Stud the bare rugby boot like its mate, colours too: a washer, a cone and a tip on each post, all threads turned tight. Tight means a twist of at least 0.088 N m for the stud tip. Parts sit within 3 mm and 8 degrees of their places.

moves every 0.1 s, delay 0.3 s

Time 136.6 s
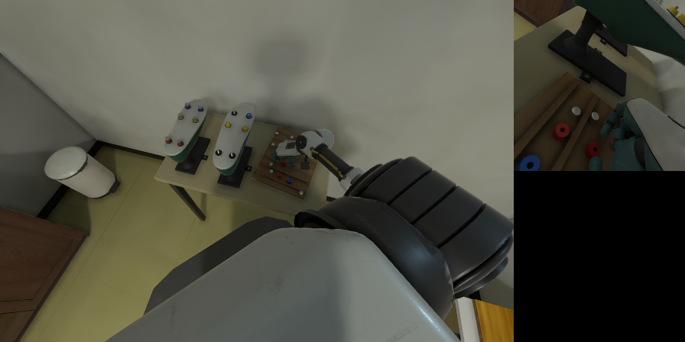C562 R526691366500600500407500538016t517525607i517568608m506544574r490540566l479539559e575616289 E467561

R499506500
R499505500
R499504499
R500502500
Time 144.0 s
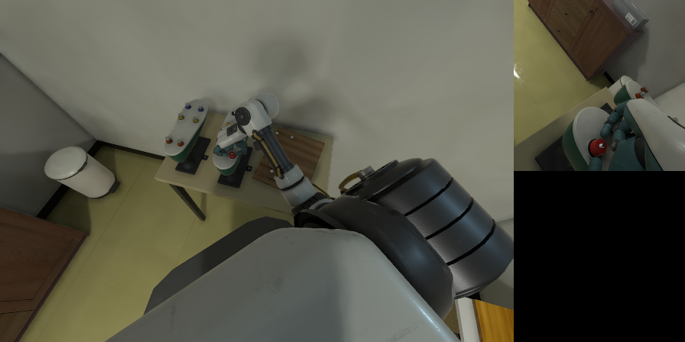C562 R477652351500600500401500490016t517525607i517568608m506543570r490541561l478540554e535628289 E467561

R529479498500504500500m500500501r500500502
R545489496500506500500m500500501r500500502
R553503494499507500500r500500502l500500502
R552516494499506500500
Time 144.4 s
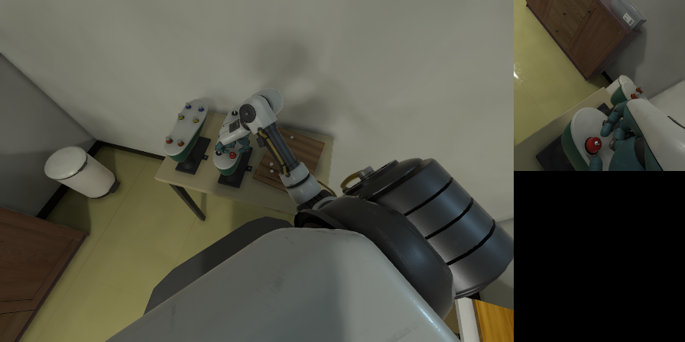C562 R483646351500600501400500493016t517525607i517569607m506543573r490541564l479540557e544627292 E467561

R548529495500506500500
R542537496500506500500
R537542497500507500500
R535544498500507500500
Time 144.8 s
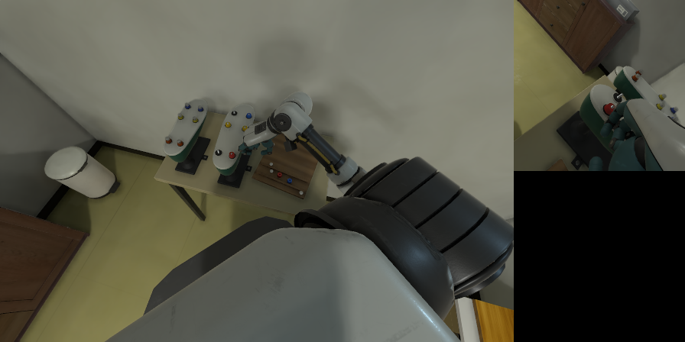C562 R503652349500600500400500501016t517525607i517569607m506543574r490541566l478539559e577614291 E467561

R535545498500507500500
R535546498500506500500
R533545497500506500500
R530543497501506500500
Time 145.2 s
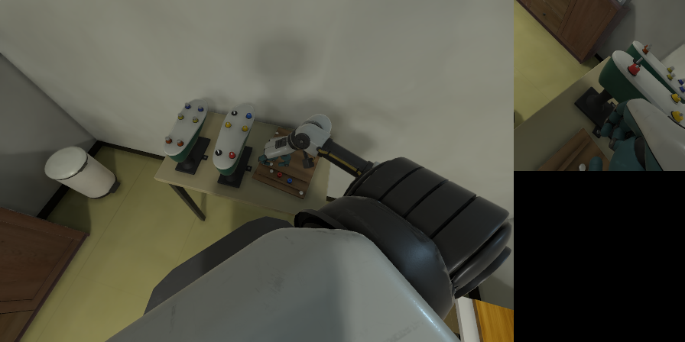C562 R520671348500600500401500512016t517525607i517569607m506543574r490541566l478540559e589606286 E467561

R522537498501506500500
R514529498500505499500
R506516499
hold
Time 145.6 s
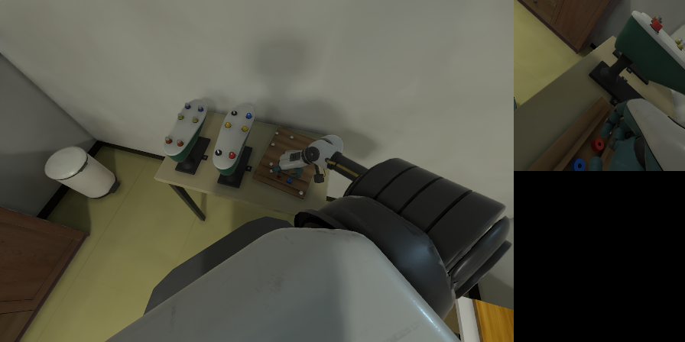C562 R531688347499600500402499520016t517525607i517569607m506543574r490541566l478540559e590607281 E467561

hold
hold
R498502500
R498506501
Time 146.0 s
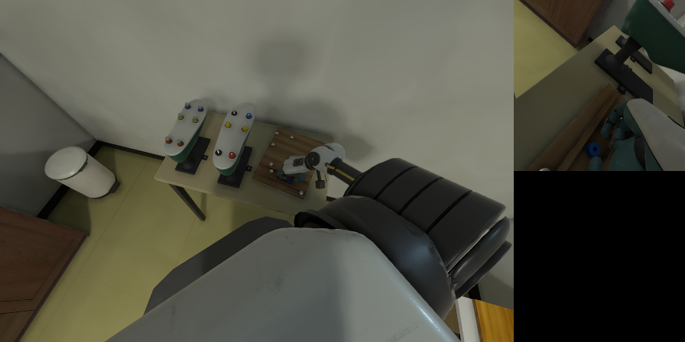C562 R532691347500600500402500521016t517525607i517569607m506543574r490541566l478540559e588609280 E467561

R498508501
R499506501
R499505500
R499503500
hold
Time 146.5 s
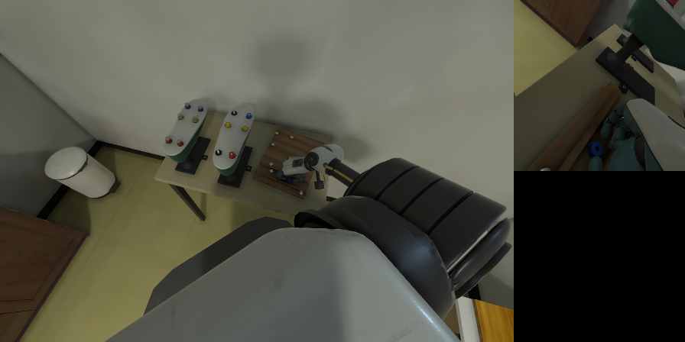C562 R532694347500600500402500521016t517525607i517569607m506543574r490541566l478540559e586611280 E467561

hold
hold
Rt501505500i501495500
hold
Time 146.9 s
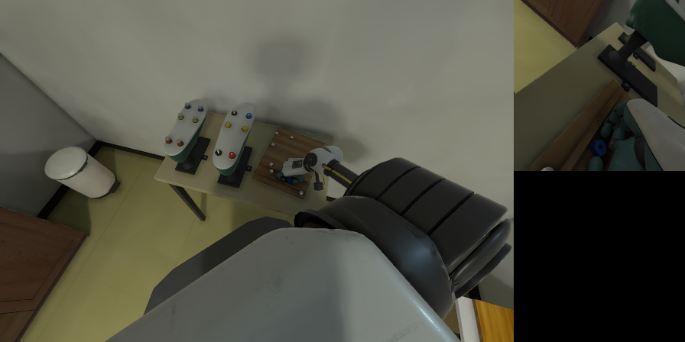C562 R532695347500600500402500521016t517525607i517569607m506543574r490541566l478540559e585612279 E467561

Ri501495500
Rt500502500i500495500
Ri500495500
Rt500502500i500495500
Rt500500499i500499499
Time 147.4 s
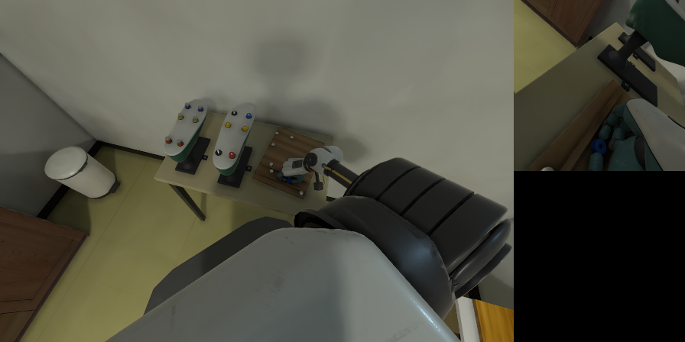C562 R532695347500600500402500521008t518530607i518563608m506543574r490541566l478540559e585612279 E467561

Rt501503498i501498498m500500498r500500498l500500498
Rt501505497i501496497m500500497r500500497
Rm500500497l501500497
Rt500506497i501493497m500500497r500500497
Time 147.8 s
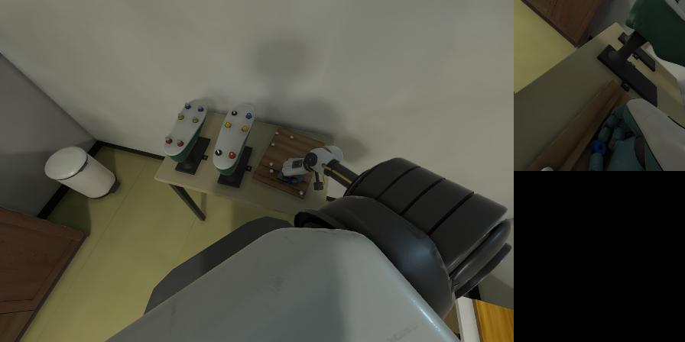C562 R532695347500600500402500521007t518530606i518561608m506543573r490541565l478540558e585612279 E467561

Rt500505498m500500497r500500497l501501498
Rm500500497r500500497l501501498
Rm500500497r500500497l500500498
Rm500500497l500500498
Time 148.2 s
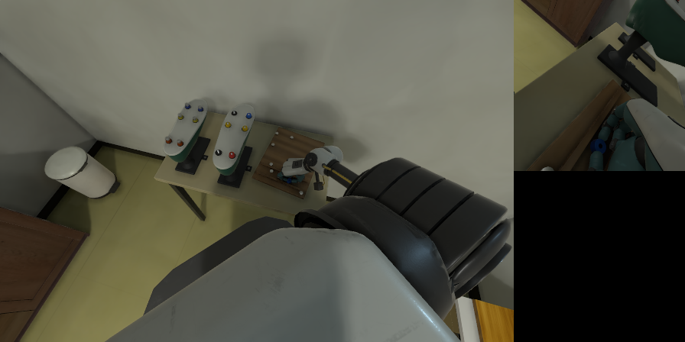C562 R532695347500600500402500521006t518531607i518561608m506543569r490541561l479540555e585612279 E467561

R499498500m500500497r500501497l500500498
R499492500
R497483501500499500500m500501498l500501498
R491471507500497500500m500501498r499501498
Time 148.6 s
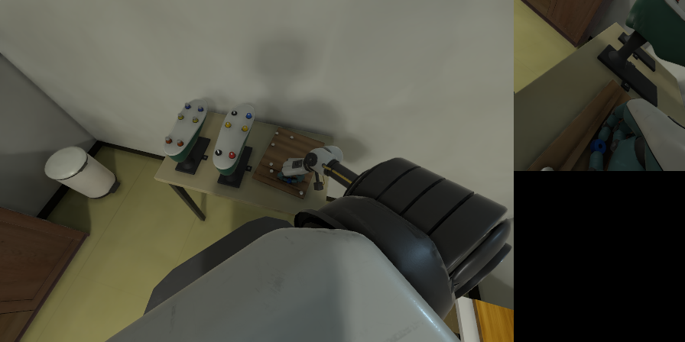C562 R532695347500600500402500521006t518531607i518561608m506543566r490541558l479540553e585612279 E467561

R484462513500496500500
R477456521500496500500
R472456525500496500500
R469456529500495500500
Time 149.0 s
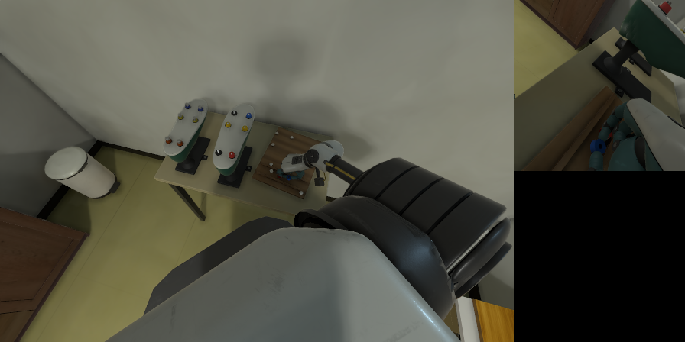C562 R529685350500600500402500518007t518531607i518561608m506544563r490542556l478541551e588608283 E467561

R469456529500495500500
R469456529500495500500
R468456529500495500500
R468457528500496500500
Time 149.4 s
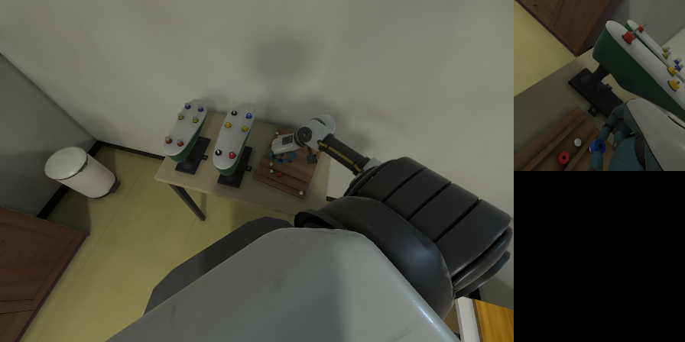C562 R518668360500600500401500512007t518531607i518561608m506544563r490542556l478541551e583609293 E467561

R467459529500496500500
R465462532500495500500
R463467535500495500500
R460476537500496500500
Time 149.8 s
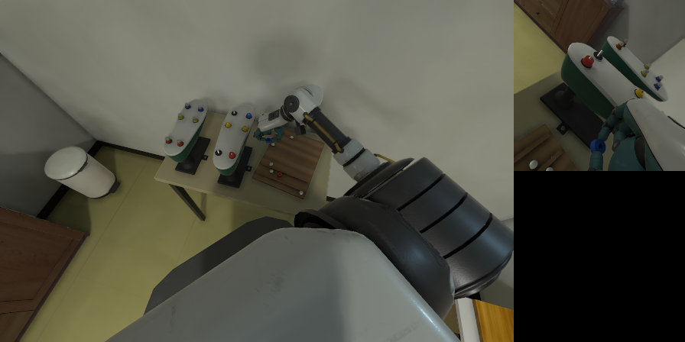C562 R506652372500600500400500506007t518531607i518561608m506544563r490542556l478541551e568613304 E467561

R458484538500496500500
R457491538501495500500
R460496536501495500500
R468502529501496500500
